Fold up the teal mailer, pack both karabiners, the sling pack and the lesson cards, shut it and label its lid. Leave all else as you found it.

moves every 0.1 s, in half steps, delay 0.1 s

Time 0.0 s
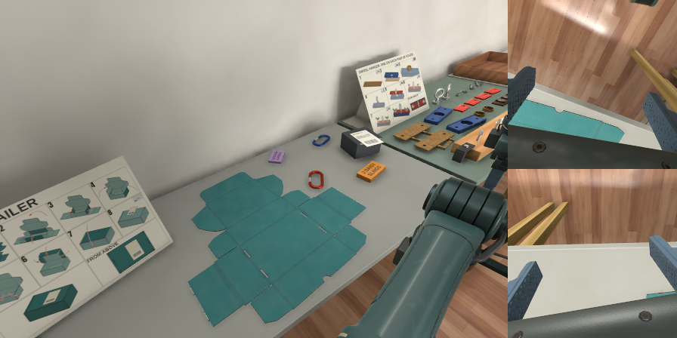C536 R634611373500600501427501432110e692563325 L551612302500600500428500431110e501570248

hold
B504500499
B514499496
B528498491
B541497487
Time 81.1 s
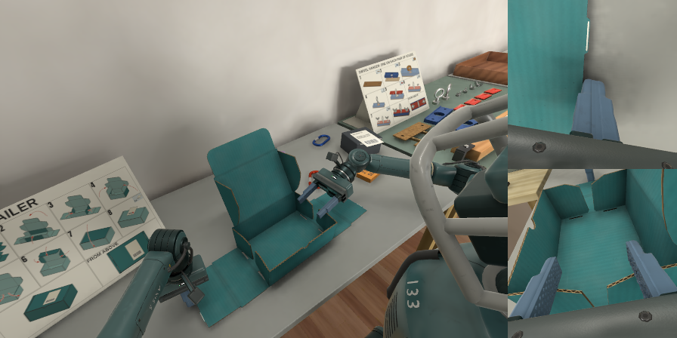C536 R525637386422533446443499582067e638627392 L443656330495600500411496454000e442595256

L507476511547502530500
L510474510548500526500
L514472511539486503500
L518468512530476475500
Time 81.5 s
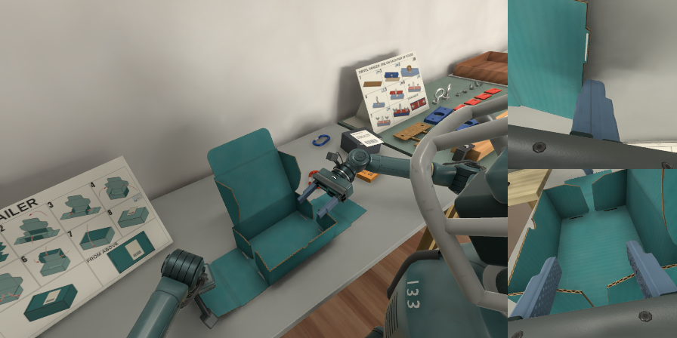C536 R525637386422533446443499582067e638627392 L444651331473590534413493451000e444597239

L522464515525484459500
L523460519524500455500
L527454521518514458500
L531448522513522462500
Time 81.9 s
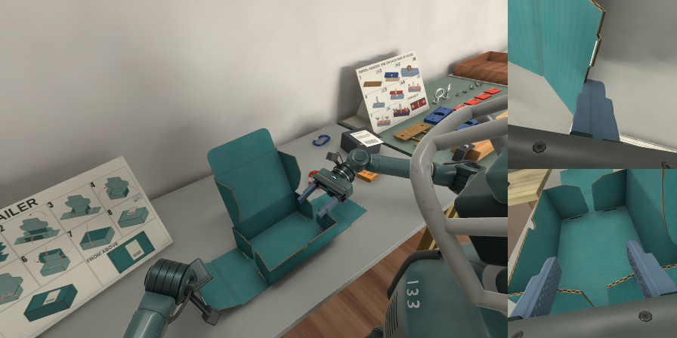C536 R525637386422533446443499582067e638627392 L448642333495588547420525446000e445597233

L539442528505520465500
L548442533498514468530e490480541
L550450537492508481500e489472558
L548462536487504494540e491470562
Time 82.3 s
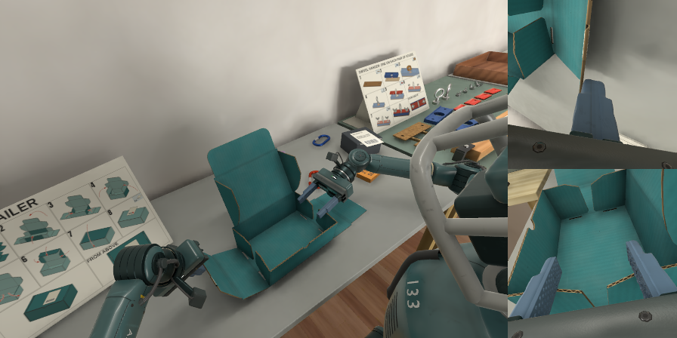C536 R525637386422533446443499582067e638627392 L456630339522585548423545456004e444594240

L550470537483502502540
L552478537483500505540
L552486537485500506533
L551496539485500506540
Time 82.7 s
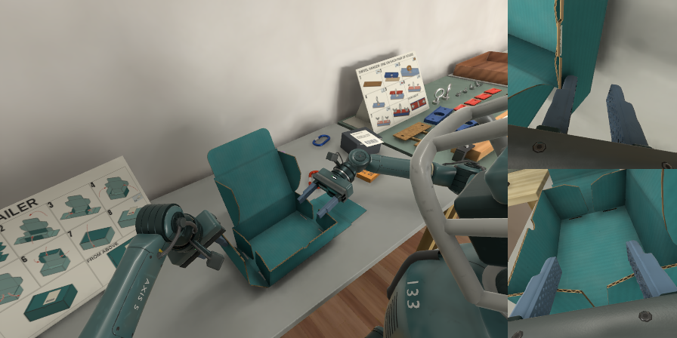C536 R525637386422533446443499582067e638627392 L467624346521590538421539452040e443588255

L548508536489500504535
L543520532497500503540
L537534527505500504500
L533546526509500505500e500506516
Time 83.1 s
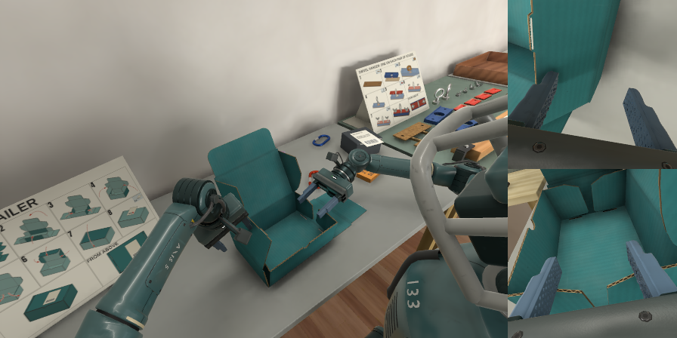C536 R525637386422533446443499582067e638627392 L476625352518593533421534449072e444585264

L528556523511498506500e500508513
L525558520511498509500
L519558515511498509496
L514556511508498509488
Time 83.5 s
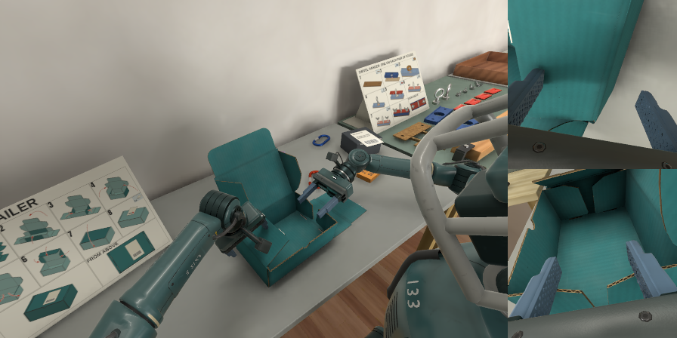C536 R525637386422533446443499582068e638627392 L483635357513591540420534451094e444587268

L515548507500498516500
L515540504491496524490
L512536502483496527500
L506540499477496528489
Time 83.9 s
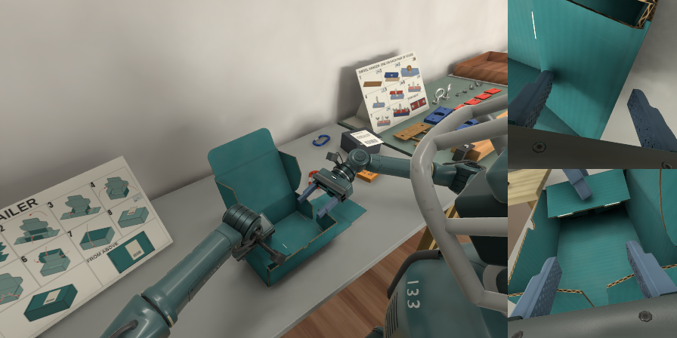C536 R525637386422533446443498582067e638627392 L486644359499591542417523448072e446587276

L497540497480496525500
L487530497485496522486
L485526496489498514500
L488524496494500508484
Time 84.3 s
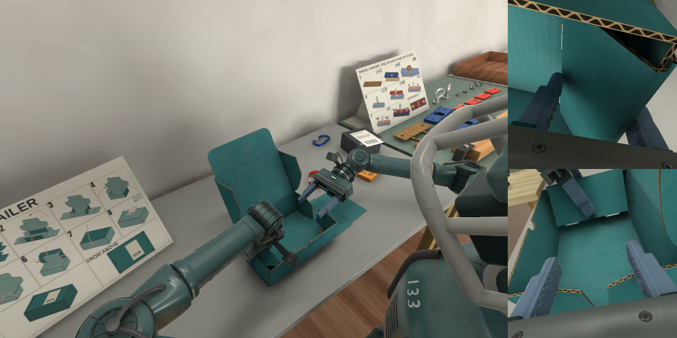C536 R525637386422533446443499582067e638627392 L485650358483594530417503444049e449586285

L488522496
L490516497498500499490
L490512497498500499491
L490506497500500497490
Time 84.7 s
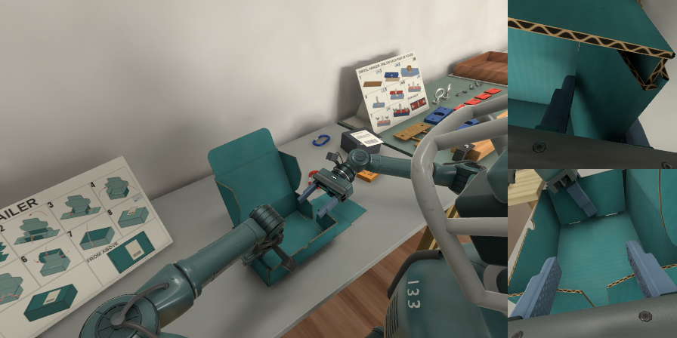C536 R525637386422533446443499582067e638627392 L483653356480594528417499444029e448587284

L490500497500500497490
L491496498498500499490
L493494499498500499490
L497494500498502499493
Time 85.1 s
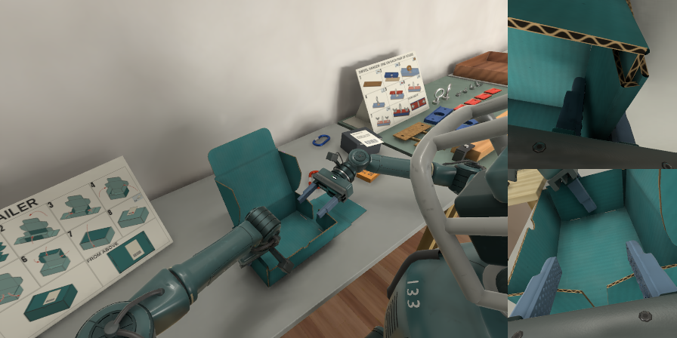C536 R525637386422533446443498582067e638627392 L481653355480594528417500444011e447587281

L499496502498502499495
L500496503498502499495
L500496503500502497495
hold
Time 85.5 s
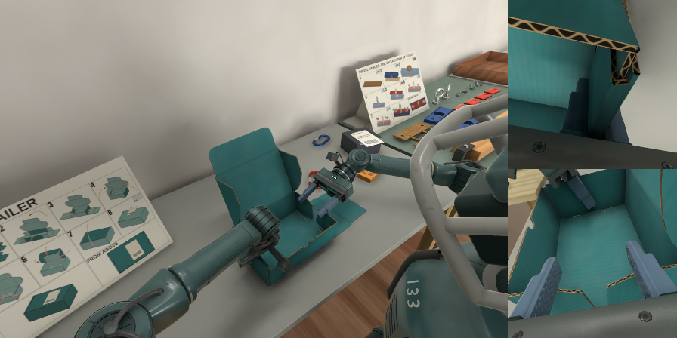C536 R525637386422533447443498582067e638627392 L481652355480594527418499443008e448586282

hold
hold
L502500501
L502506501
L502512501
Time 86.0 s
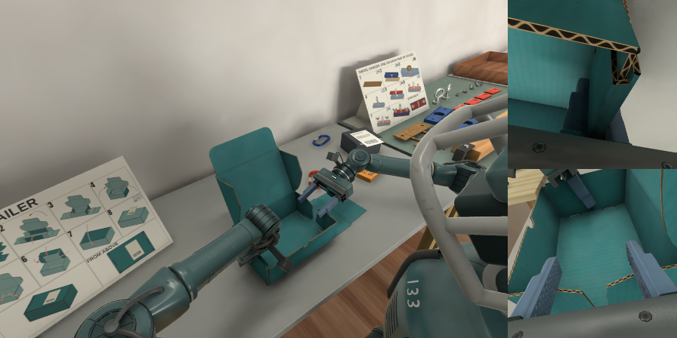C536 R525637386422533447443498582067e638627392 L481652355480594527418499443008e448586282

L502516501
L502516501500502497510
L502514501498502499505
hold
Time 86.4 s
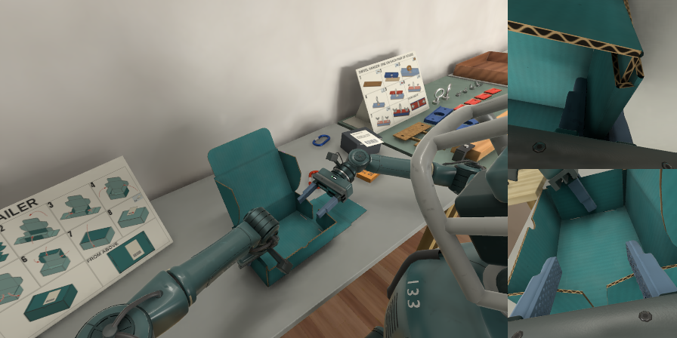C536 R525637386422533447443498582067e638627392 L481654355481594528417501444017e447587281

L498502499
L500498500
L500502500
L499510502
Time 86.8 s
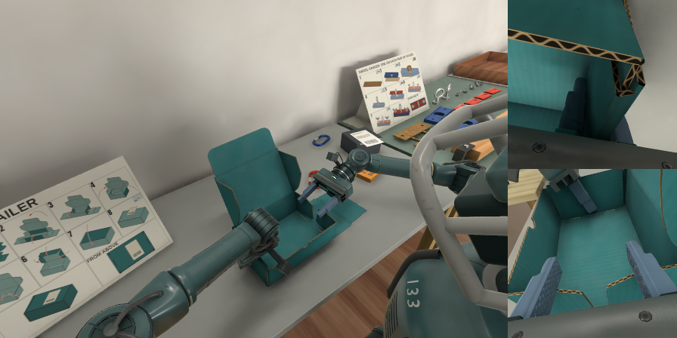C536 R525637386422533447443498582067e638627392 L481654355481594528417500444013e447588282

L499516502
L499518502
L498522499
L498526499
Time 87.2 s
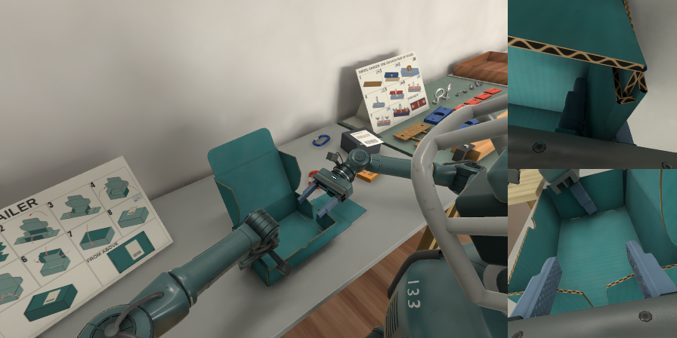C536 R525637386422533447443498582067e638627392 L481655355481594528417500444014e447588282

hold
hold
hold
L497526500
L499502502
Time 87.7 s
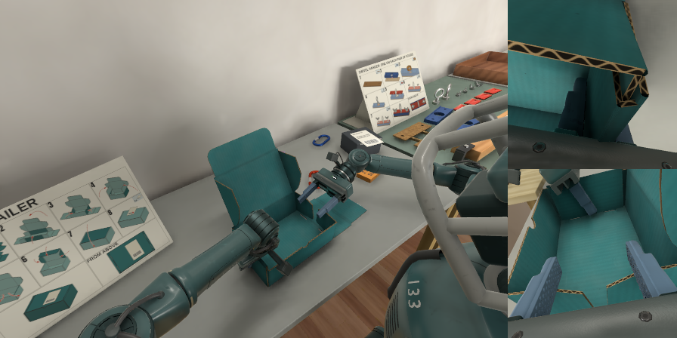C536 R525637386422533447443498582067e638627392 L481655355482594528417501444013e447589282

L499498502
L497498503502500501486
hold
hold
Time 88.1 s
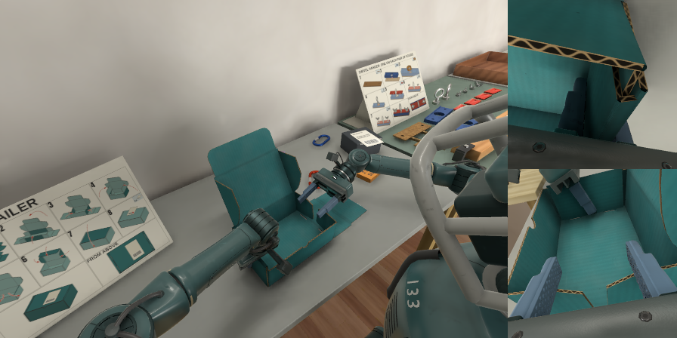C536 R525637386422533447443498582067e638627392 L481655355482595527417500444012e447588282

L500500503503502503500
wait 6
L500502503
L500508503
L500514503
L500520503
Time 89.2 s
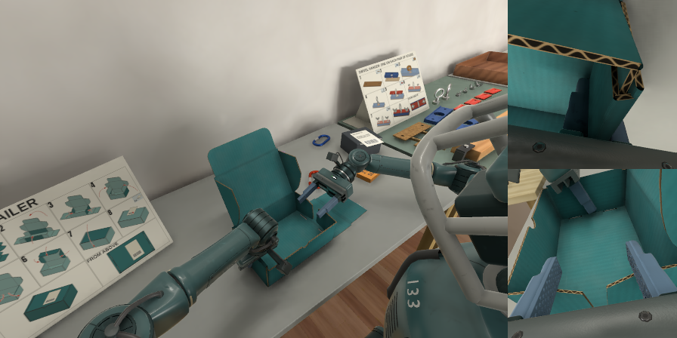C536 R525637386422533447443498582067e638627392 L481655355482595527418500443008e447588282

L500522503503502503510
R502526501 L500522503503502503505
hold
L499516502
